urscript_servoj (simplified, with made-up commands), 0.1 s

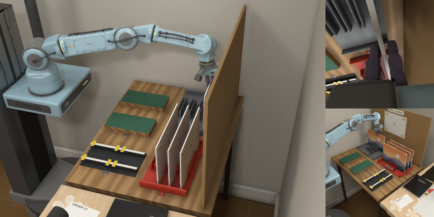R joints -18 75 -19 27 -7 86 -106, 788 177 199, 12 1 -99, 99 1 12, 11. Torso joints 581. Base. Camera 1094 -1285 1181, -27 75 -60, 95 32 -4
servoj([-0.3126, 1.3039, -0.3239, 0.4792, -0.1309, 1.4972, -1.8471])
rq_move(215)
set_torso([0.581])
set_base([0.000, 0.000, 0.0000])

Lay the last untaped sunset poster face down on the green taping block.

servoj([-0.3121, 1.3056, -0.3242, 0.4760, -0.1313, 1.4993, -1.8476])
rq_move(255)
